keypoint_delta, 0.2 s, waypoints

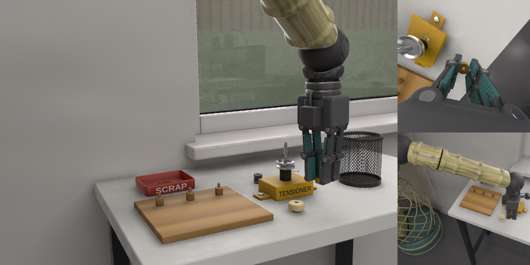R 229 217 736, 1 100 0, 62 -1 -78, 20. Base. Camera 1222, -1 18 98, 100 4 0

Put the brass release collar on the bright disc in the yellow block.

R491453517503501496498501503 B500500500
